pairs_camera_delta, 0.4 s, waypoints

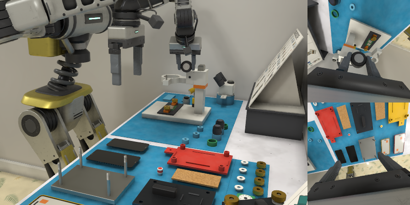R -65 -69 812, -1 96 30, -36 27 -89, 110. L 125 -138 1242, 11 70 70, -98 -6 21, 42. Base. Camera 1211, 1 -96 -30

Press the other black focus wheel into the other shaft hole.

R: position x=+0 y=+0 z=+0 | L: position x=+8 y=+42 z=+40 rotation rx=+6.1 ry=+7.9 rz=+0.3 grip=-6 | base forward=+0 left=+0 turn_left=+0.0
